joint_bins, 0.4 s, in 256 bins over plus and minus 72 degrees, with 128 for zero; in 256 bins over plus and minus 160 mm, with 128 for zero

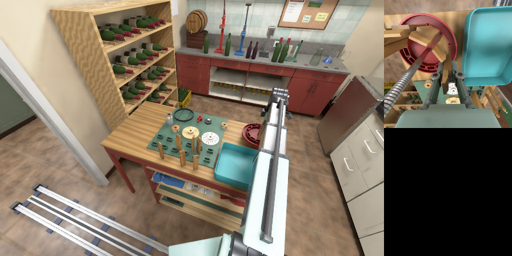R joints 32 98 116 117 0 -98 87, 629 -369 194, 0 0 -100, -87 49 0, 13. Torso joints 623. Base. Camera 37 157 828, 72 -11 -69, -15 -99 0

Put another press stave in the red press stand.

128 128 128 128 128 128 128 0 128 128 128 128
